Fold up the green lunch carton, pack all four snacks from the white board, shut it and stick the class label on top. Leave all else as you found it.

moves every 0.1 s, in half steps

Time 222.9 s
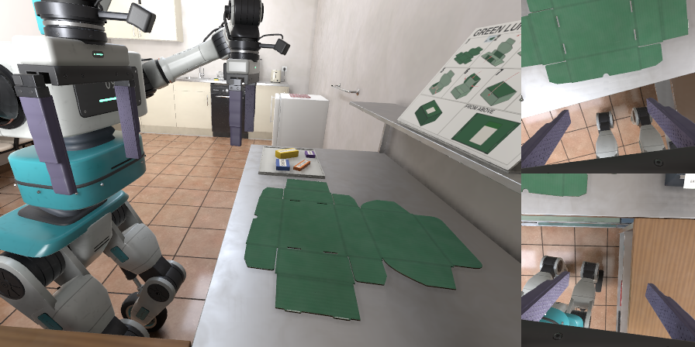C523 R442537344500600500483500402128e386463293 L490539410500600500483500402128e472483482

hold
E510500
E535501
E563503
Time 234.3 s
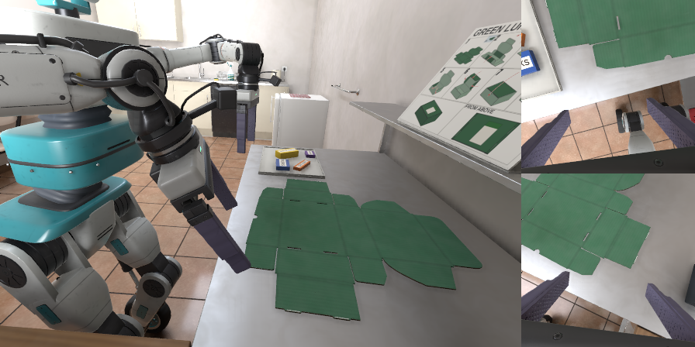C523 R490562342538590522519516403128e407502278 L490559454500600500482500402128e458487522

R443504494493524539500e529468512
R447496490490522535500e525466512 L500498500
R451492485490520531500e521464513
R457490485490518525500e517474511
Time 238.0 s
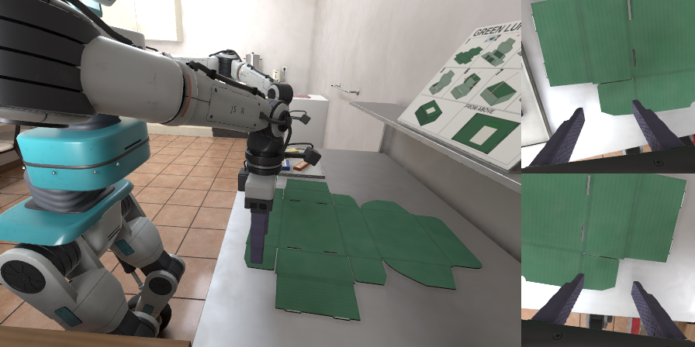C523 R503586363500600503487503401080e458499305 L514586451498600497487497401080e469500510

R507550510 L509548488
R502538504 L504538496
R500528502 L500528498
R500518500 L500518500
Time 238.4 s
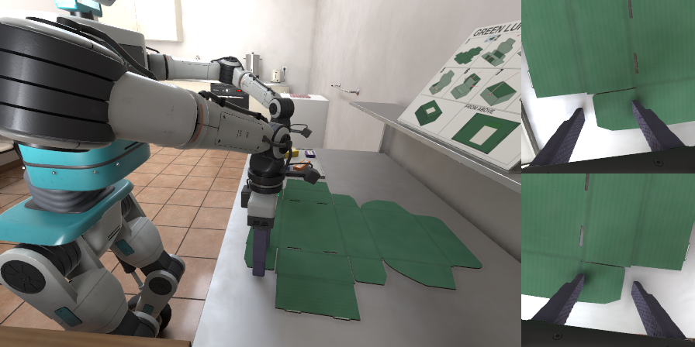C523 R504595365500600503486503401080e459504307 L515595449499600497487496401080e471505507

R500510500 L500510500
L502506500
hold
hold
R504504502502500500500 L502502494498500500500
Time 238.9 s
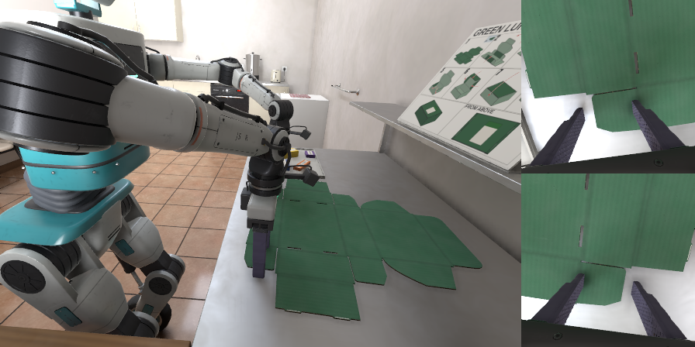C523 R504596365501600503487503401080e459504307 L515596449499600497487497401080e471505507

R506500504506500500500 L503500490496500500500
R508498508 L503498484494500502500
R507498512504500498500 L503496478494500502500
R505498514 L501496482496500500500
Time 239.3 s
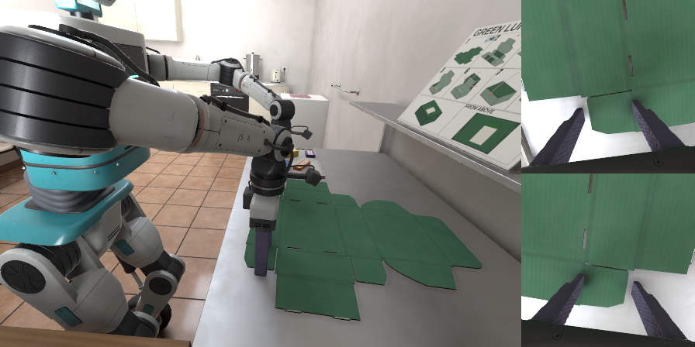C523 R505595366500600506486506401080e459504307 L516595447499600494487494401080e471506506

R501498512 L497498486
R496498508502498500500 L490500493
R490500503 L482500499500498500500
R478500501500498500500e495490490 L472500500e493490514
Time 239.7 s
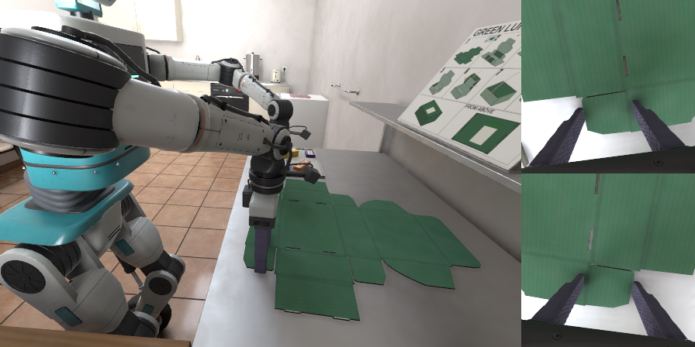C523 R504595368501600507487507401080e460505307 L514595445499600494488493401080e471505507

R468500502500496500500 L460500500500496500500
R464500502500494500500 L452498501
R460498502 L446500501498496500500
R458498502500496500500 L446500501498494500500
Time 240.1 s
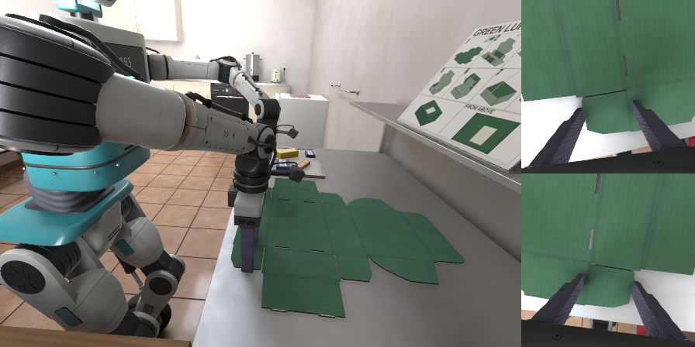C523 R496595368501600506490506401080e457503304 L504595445500600493490493401080e468504512

R460500502502494500500 L446500501500494502500
R462502502 L450500499500496502500
R466502502500496502500 L456500499500496502500e493492514
R476500503500496502500 L466500500
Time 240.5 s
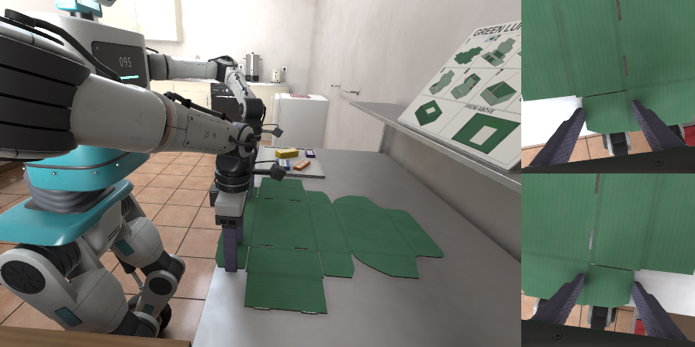C523 R488595368501600507494507400080e455503301 L493595446500600493494493400080e466503516

R484500501 L480500501500498500500
R490498495 L490498505
R497494490500500500503 L497494510500500502494
R502486492 L500486508500500500500
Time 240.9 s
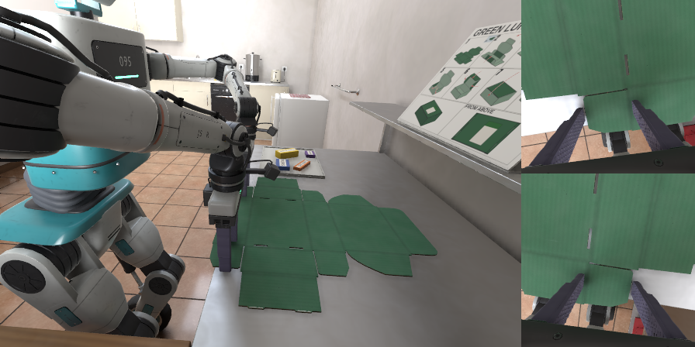C523 R486594368501600507495507400080e453503299 L490594447500600493495493400080e464502517

R506476500500500500515 L498478500498500498481
R515468513 L491474485496500496500
R530466528498500502516 L485476475494500492473
R549478545496500502500e543488555 L478488463493502488500
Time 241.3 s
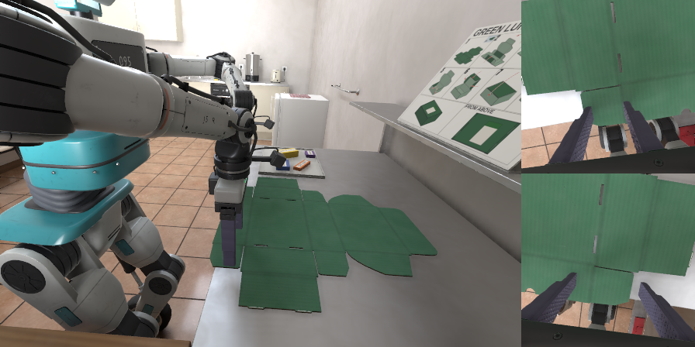C523 R489588370500600506495506400108e456500302 L488589444504600491495491401048e463500519

R563494558496500500512e552496573 L475500456493502484487
R570502564496500500500e551502583 L471506452491502483500
R574504566496500500508 L471506450491502483487
R574506566496500498500 L471506452491502483500
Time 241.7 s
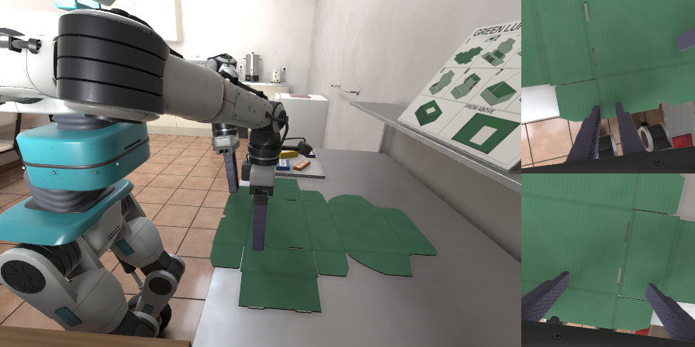C523 R504588384499600503495503400128e467500320 L482590434516598485492486401021e466502516

R568508562496500498500 L471504452491502481488
R557514549496500498500 L469504450491502481500e520520471
R542520537 L471506452491502483491e520524461
R525522521 L473508454491502483500e518532461
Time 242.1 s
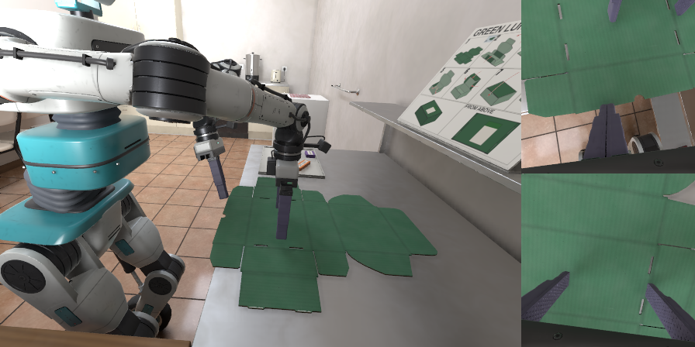C523 R517590395499600500495500400128e472504338 L475591423529593478488481403000e470507509

R512520509500500498500 L473510456491502483500e516538461
L478516465493502488500
L485524475494500492500
L495526488
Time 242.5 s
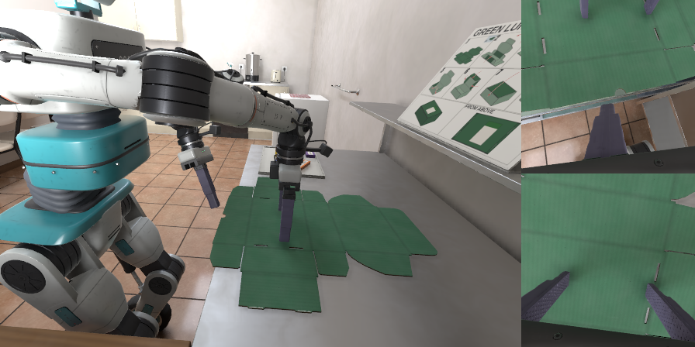C523 R518593396500600500495500400128e472506340 L470594415538589473485477404000e472515501

L498520498
L500510500500502500500
hold
hold
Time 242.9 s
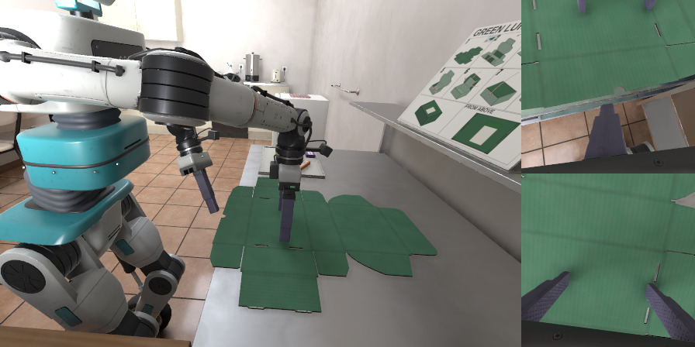C523 R518593396500600500495500400128e472506340 L470597415538588472485477404000e472518500

hold
R502514498 L504506498
R504528496 L510510497
R504530498 L514514495
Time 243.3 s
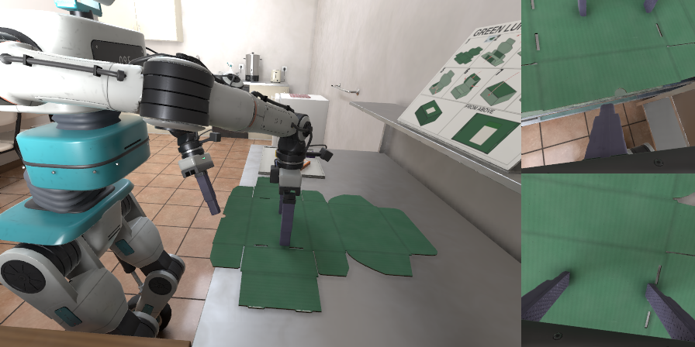C523 R518595396500600500495500400128e472508340 L472598414538588473485477404000e472518500

R504526500 L516514493
R502528500 L516510495
L514504499
L514490499498500498500e502488500
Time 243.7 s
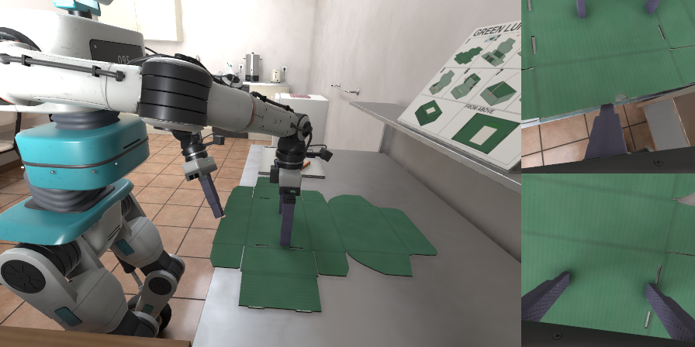C523 R518595396500600500495500400128e472508341 L474600413538588473484477404000e472519500

L514476499498500496500e504480500
L518460499500500492500e506474500
L530448498499498488500e504474500
L542446496499498486500e504470502
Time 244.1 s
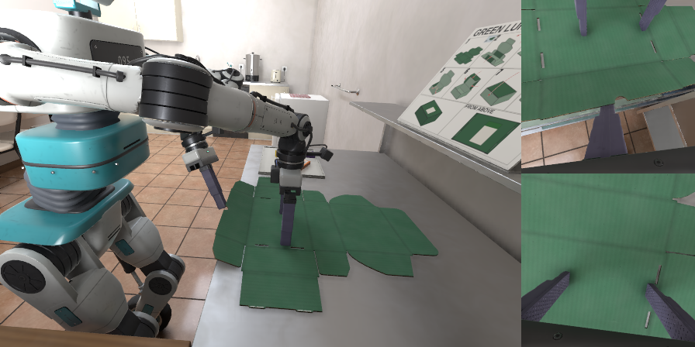C523 R519595396501600500494500400128e472508341 L477591413543586472483477404000e473514500

L552448495499500484500e502472504
L560456500499500482500e499474510
L562464504499498482500e499476512
L566478506499498484500e497482514
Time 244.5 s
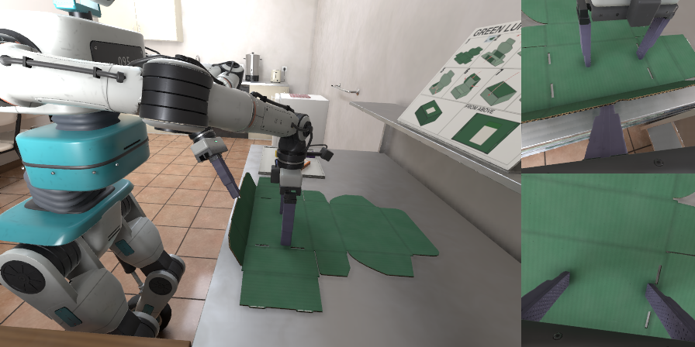C523 R519595396501600500494500400127e472508341 L488582413553580472481479404000e473508501

L570488508499500484500
L570498510499500486500
L569512516501498488500
R496528498500498502500 L567524518500498492500
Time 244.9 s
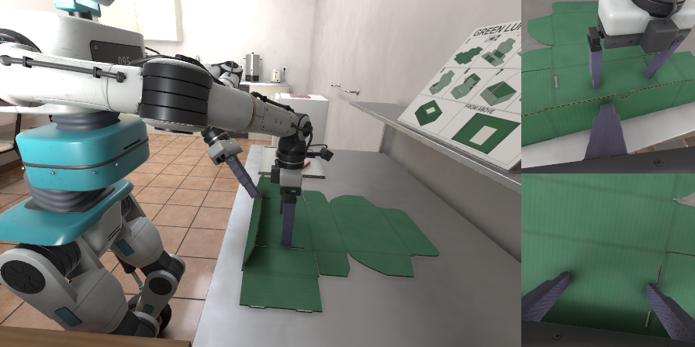C523 R519595396501600500494500400127e472508341 L501583415559575470478480405000e472508505

L561530518500498496500e493510510
L547530517e498504502
L531528514
L525520514
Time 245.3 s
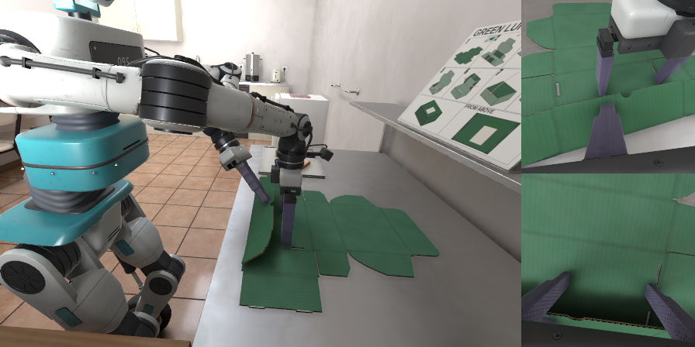C523 R519595396501600500494500400127e472509341 L507587416560574469477479405000e471509506

L519516515
L505504520504494502500
L486492529504494508500
L460480540503496516500
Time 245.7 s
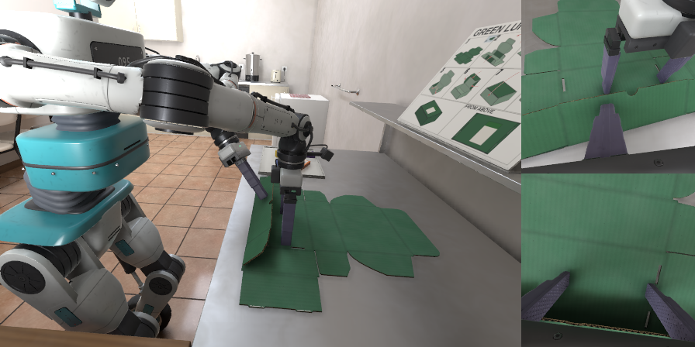C523 R519595396500600500494500400127e473508341 L504585419557577470479479405000e470508509

L437472544503498524500e477456545
Re498510500 L429484554504500528500e467456550
L430502562504500530500e459470556
L444518567506496526500e461484548
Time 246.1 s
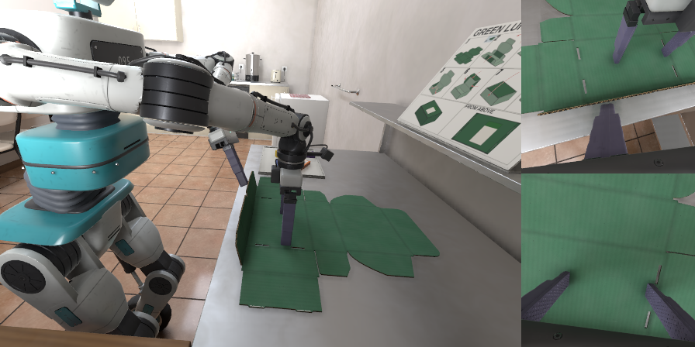C523 R519595396501600500494500400127e473508341 L491582430543586472484477404000e462500520

L464526572513494517500
L488530571524490507500
R496528498 L504528566530488502500
L509522551526490500500
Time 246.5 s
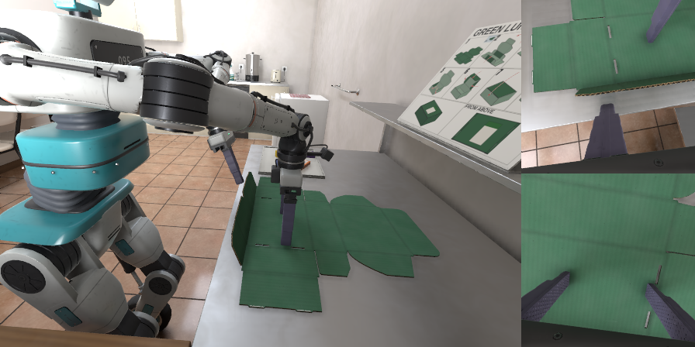C523 R519595396500600500494500400127e472508341 L487588446539592491492493401000e460499523

L508516539520492499500
L505510520
L504504506504498500500
Le504496492
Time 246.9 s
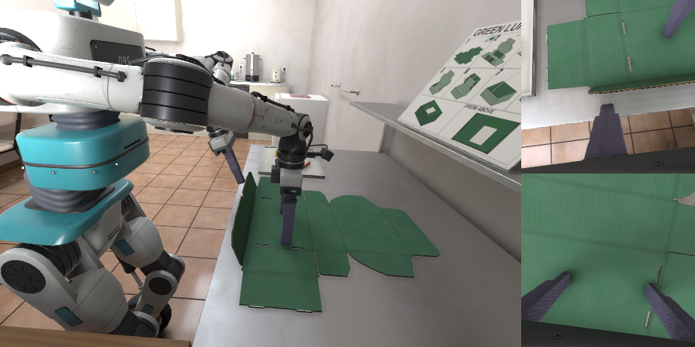C523 R519595396500600500494500400127e472508341 L487589450539592498495500400000e461500521

hold
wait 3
L504504498
hold
hold
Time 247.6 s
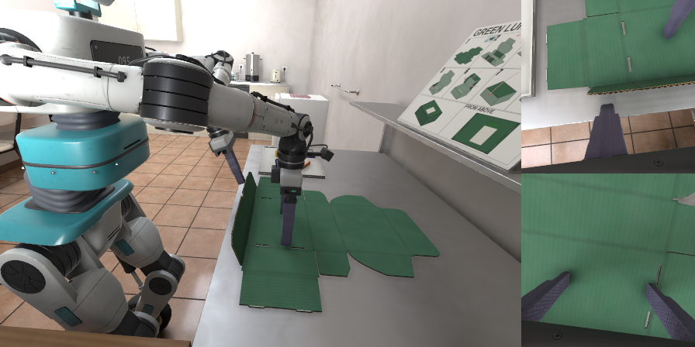C523 R519595396500600500494500400127e472508341 L487590450539592498495500400000e462499521

hold
L520502501
L540500502500502500500
L554496499
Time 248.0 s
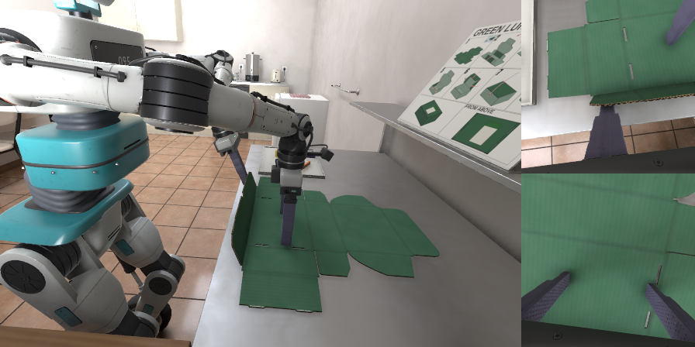C523 R519595396500600500494500400127e472508341 L493589450539592498495500400000e462499521

L564492494e509484488
L563492482e517486477
L560492469500500500500e524492467
L549496453e531498456
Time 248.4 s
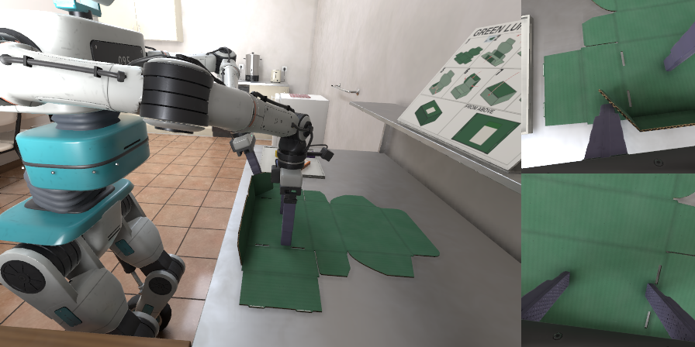C523 R519595396500600500494500400127e472508341 L506587445539592498494500400000e465497516

L535500442e535500442
L518506437
L502508432
L482512437
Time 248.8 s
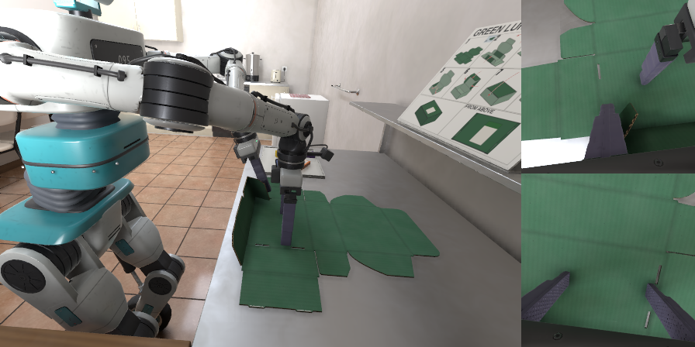C523 R519595396500600500494500400127e472508341 L508588431539592498494500400000e472497503

L467516448
L464516464
L469514476e507508476
Re500512502 L483510487e503502488
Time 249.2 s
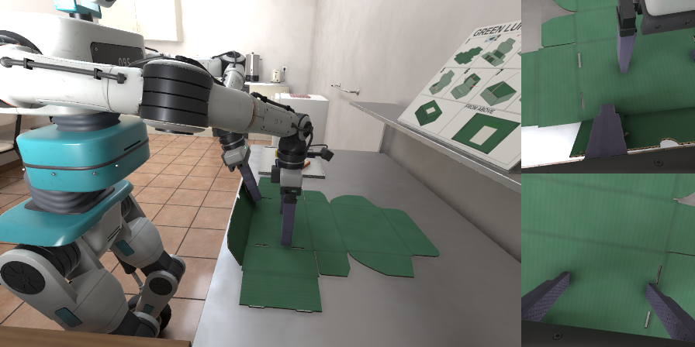C523 R519595396500600500494500400127e473509341 L501591424540592498494500400000e475500495

L496504498e500498498
L506498504498502500500e498492506
L517492517500502498510e493494522
L530482538500500496508e486486539
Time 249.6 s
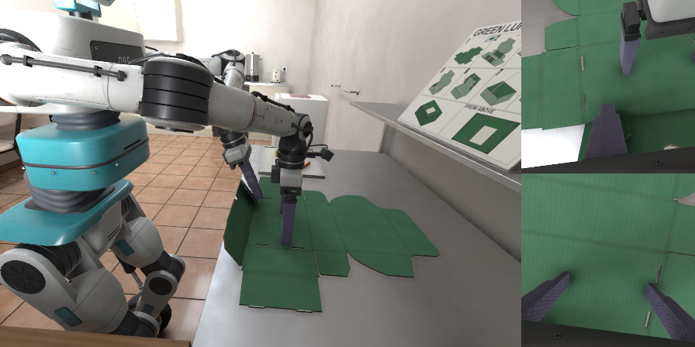C523 R519595396501600500494500400127e473508341 L503589427541591497494500400000e475499497

L535474556500500498522e477480555
L538472570500500504500e468474566
L533480580499500512535e460478574
L537488578499500522500e465484558
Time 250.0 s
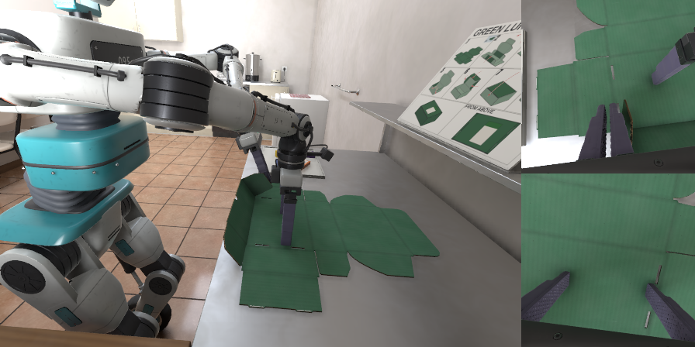C523 R519595396500600500494500400127e473508341 L510583443536593497494499400018e468494511

L544498569500500530540
L558508541500500532540
L569518516498500530533
L574526496498502528500
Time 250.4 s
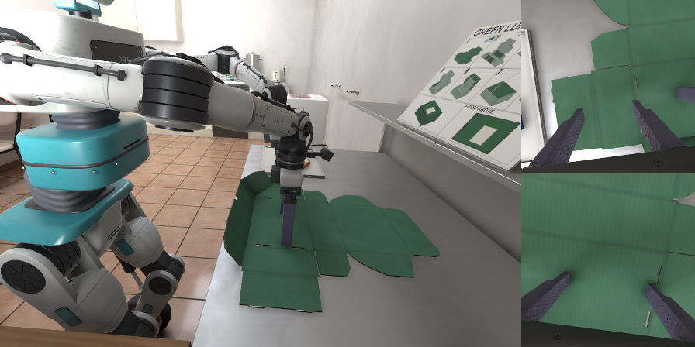C523 R519595396500600500494500400127e473508341 L523585450514599495494496400080e468496511

L575528486501502524500
L573528482501500518500
L571530484499500512500
L565530488500500506500
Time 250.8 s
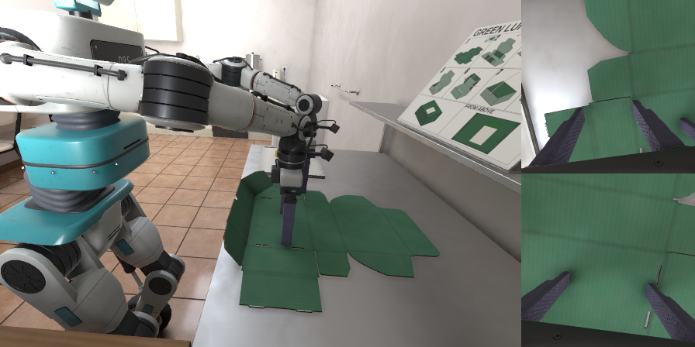C523 R519595396500600500494500400127e473508341 L538591447500600494494494400080e477505492

L555530489
L541526490
L522518495502500498500
L510512499
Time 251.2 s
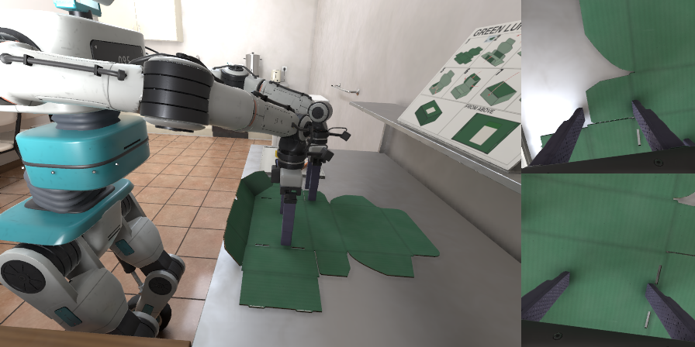C523 R519595396500600500494500400127e473508341 L545595445499600495494495400080e478511478

hold
hold
L504504500
hold
L502504496
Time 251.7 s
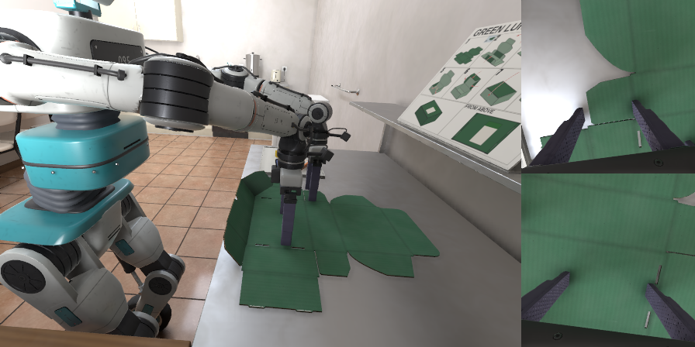C523 R519595396500600500494500400127e473508341 L545595445500600495494495400080e478511478

L503504490
L503504484
L503504482
L501498484
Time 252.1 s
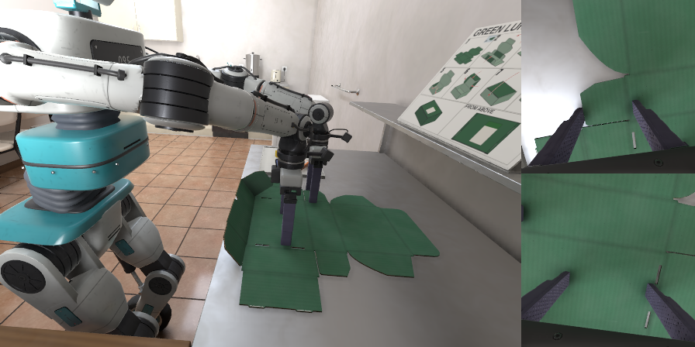C523 R519595396500600500494500400127e473508341 L545595443500600496494496400081e479512476

L501488488496500502500
L501476488486500501500
L501466486476500503500e498482540
L501460484468500502500e497482548
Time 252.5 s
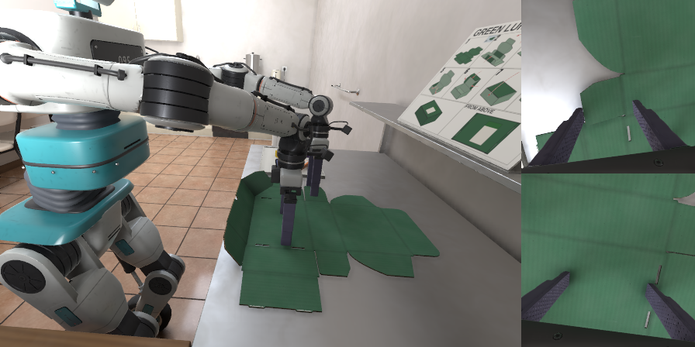C523 R519595396500600500494500400127e473508341 L545589442499599485494485401082e478509480

L501460480464500502500
L501462478464500502500
L500466472468502502500
L500472462476502503500
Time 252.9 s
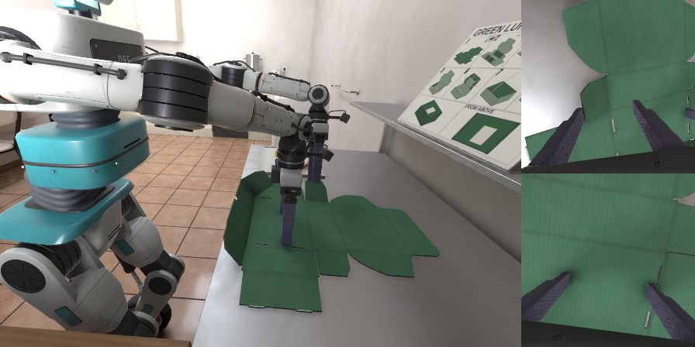C523 R519595396501600500494500400127e473508341 L545580439498593463495463407082e477508490

L499480448484500503500
L498488436490500501500
L496502428
L496520428
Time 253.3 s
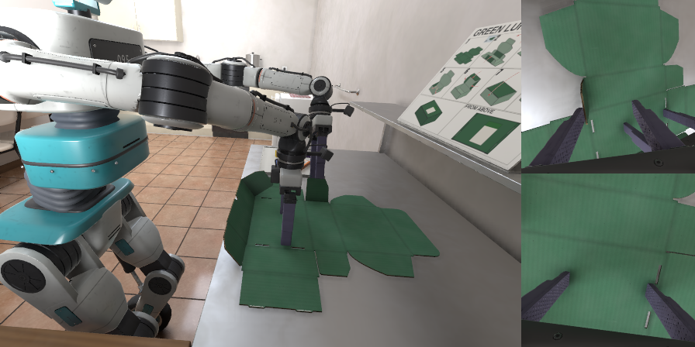C523 R519595396501600500494500400127e473508341 L544573428498592460495460408079e478506486

L498534430
L499550442
L501560456
L501544456
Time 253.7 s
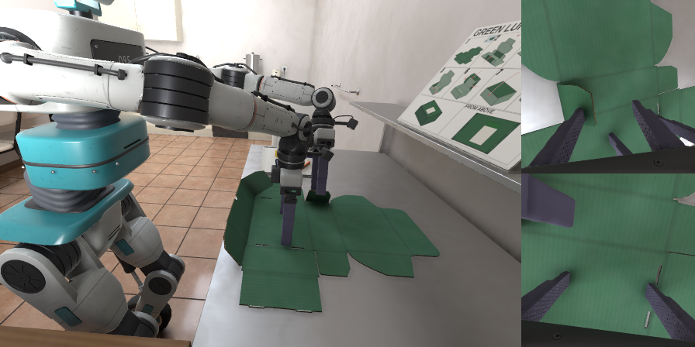C523 R519595396500600500494500400127e472508341 L543581416497591459495459409080e479510477

L500540464
L502542474
L503536484
L503524490
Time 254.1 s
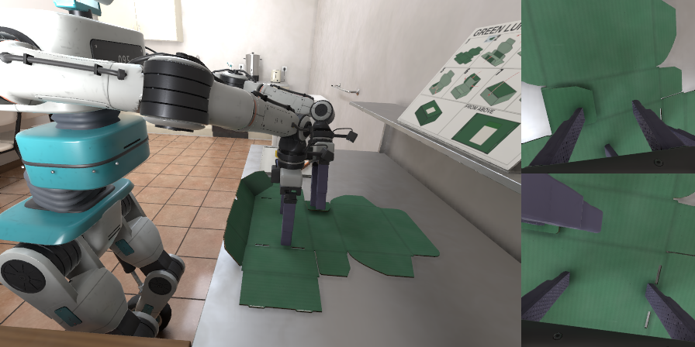C523 R519595396500600500494500400127e473508341 L543588411497591458495458409080e478515471

hold
L500502500
L492486508e504480536
L483470519502500500500
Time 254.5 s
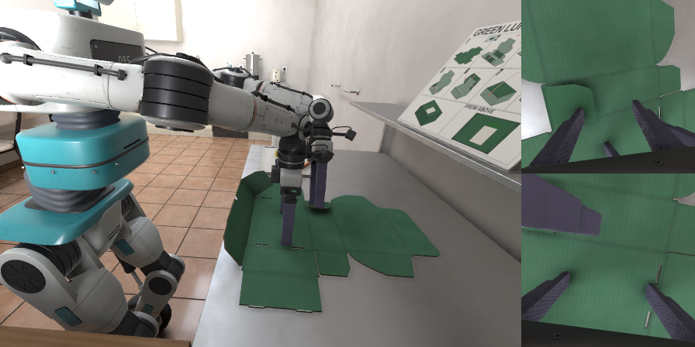C523 R519595396500600500494500400127e473508341 L542586412498591459495459409080e478513474

L474460533504500500500
L468464534504500500500
L468474534504500502500
L475486525504502502500
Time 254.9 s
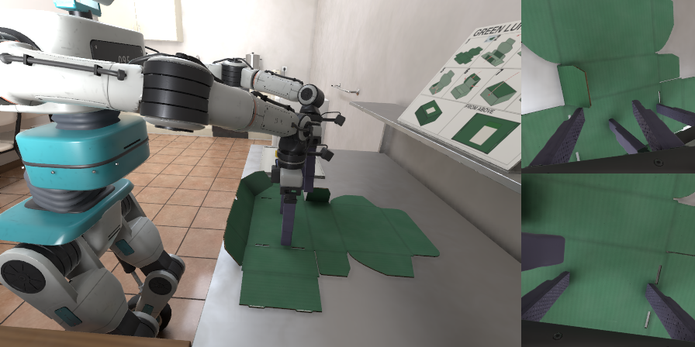C523 R519595396500600500494500400127e473508341 L535579420499592462495462408080e477506489

L489496511
hold
hold
hold
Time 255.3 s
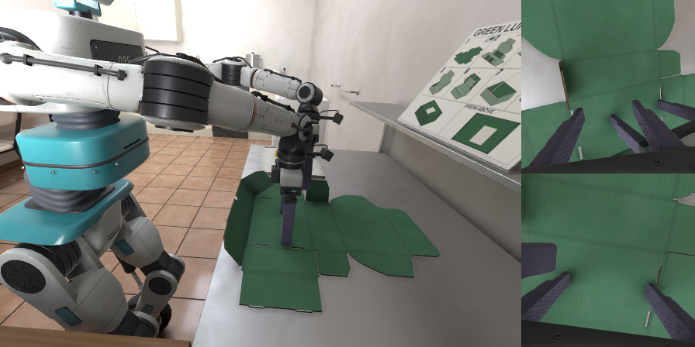C523 R519595396500600500494500400127e473508341 L534578420498593463494462407080e477505491

hold
hold
hold
R496514496500498500460 L500506498504500500507
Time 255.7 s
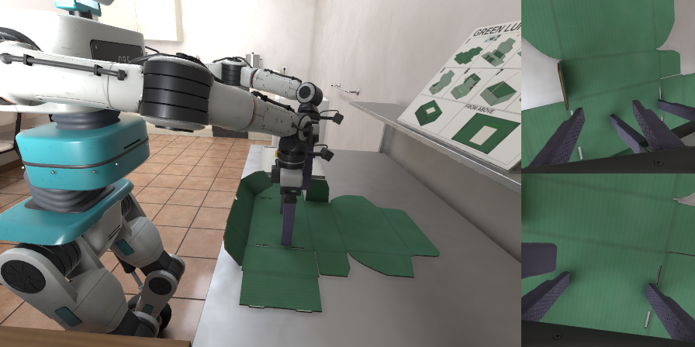C523 R519595396500600500494500400127e473508341 L534578420498593462494462408080e477505491

R495498490500498498460 L498508496510500501514
R492478471498498492460 L492510492518500499500
R491460451499498484500 L487512487524500497510
R484464425497500476500e473452406 L485514485526500498500
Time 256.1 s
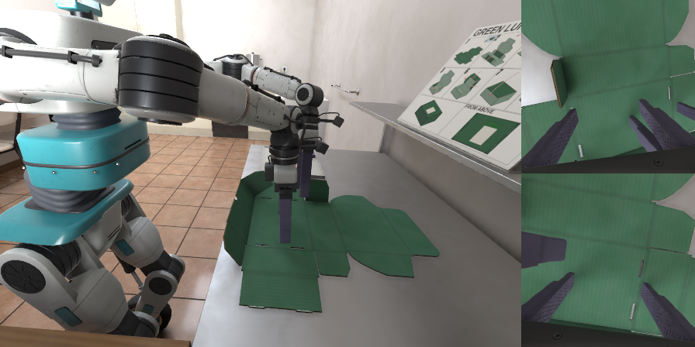C523 R518590388510599499495500400101e471503332 L531581418499597477494477403102e478503486

R479478409498502470460 L485518483528500498500
R467486406498500468460 L483520485528500498500
R455490411498500468460 L481522487526500498500
R443492418498500468460 L472530492518500499500
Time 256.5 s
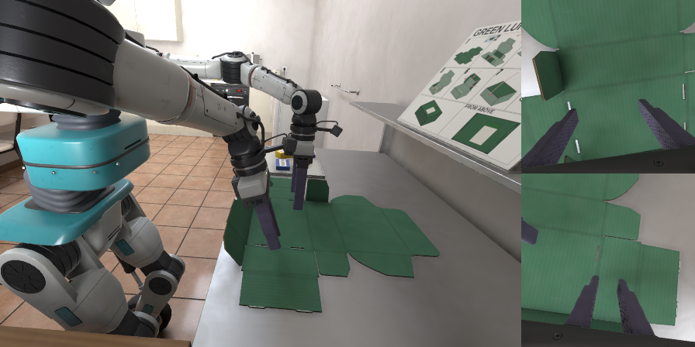C523 R509586368535594498494500400022e460496308 L527585415500600496494497400102e479501474

R434496426498500468469 L466536496512500501503e499502488
R430500432498500470500 L464540500e500504502
R430504438498500472500 L468540500e501508510
R426516458497500478500 L478540503
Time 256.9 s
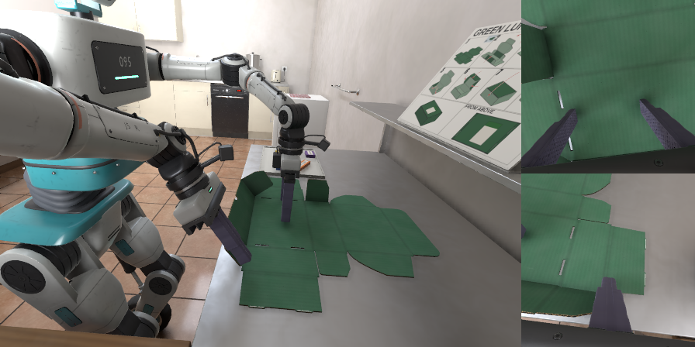C523 R494587353556583497494500400000e442500289 L520594415500600500494500400105e479502473

R429526482499500486500 L488534501
R443528515498502494500e504550504 L494524500
R460528540 L494526502
R481520547
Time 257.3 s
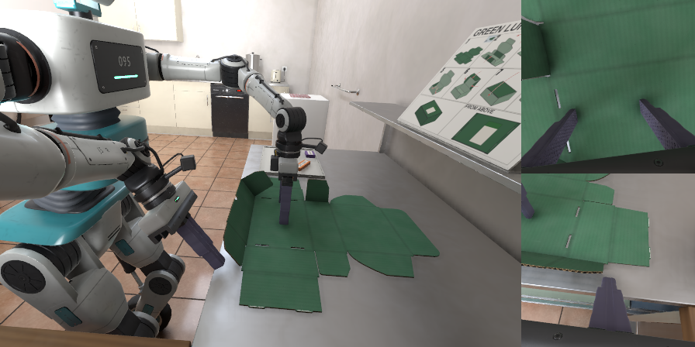C523 R482592358559580496493500400000e442510289 L520595415501600500494500400105e479504474

R496508538
R501504522
hold
hold
hold
